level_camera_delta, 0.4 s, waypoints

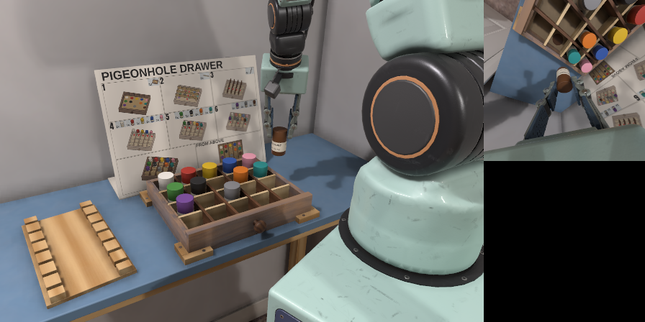R 97 325 839, 3 94 35, -99 -1 11, 34. Camera 489, 1 44 90, 100 -2 0

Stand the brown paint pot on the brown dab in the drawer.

R485527446499501500467
